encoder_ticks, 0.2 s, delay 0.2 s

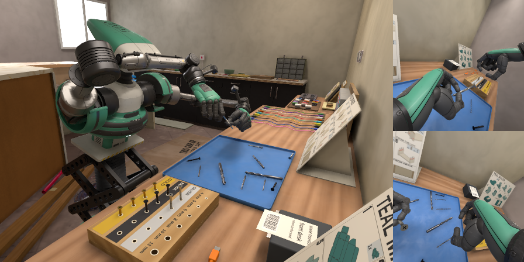R joints 142 21 -100 105 84 -93 107, 520 -1 190, 9 5 -99, 90 -43 6, 12, tips 17 28 107, 18 66 108, 7 44 74, -10 40 66, -21 39 60. L joints 74 65 -56 99 148 -50 -9, 534 124 144, -35 -84 -41, -85 47 -24, 0, tips 17 -37 106, 19 -53 108, 6 -44 65, -10 -42 58, -21 -41 52. Torso joints 135. Base. Camera 862 -737 426, -46 83 -32, 87 49 4
3667,2285,915,3238,3002,989,3265,12,17,28,107,18,66,108,7,44,74,-10,40,66,-21,39,60,2891,2789,1409,3176,3736,1484,1951,0,17,-37,106,19,-53,108,6,-44,65,-10,-42,58,-21,-41,52,135,0,0,2048

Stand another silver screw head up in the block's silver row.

3667,2181,945,3136,3017,990,3262,12,17,27,106,18,65,108,6,44,74,-10,40,66,-21,39,60,2727,2820,1540,3286,3703,1678,2219,0,18,-40,104,20,-50,106,6,-44,65,-10,-42,58,-20,-40,53,135,0,0,2048
